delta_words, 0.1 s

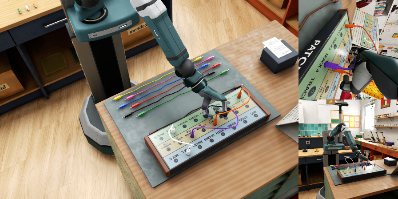R 183 1047 637, 2 67 -74, 100 0 2, 12, tips 18 28 106, 17 66 108, 6 43 74. Base. Camera 1147, -6 81 58, 100 7 0

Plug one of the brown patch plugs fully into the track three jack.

R up 26 away 14 ccw 1 open 1t500500500i500500500m500500500 B500500500
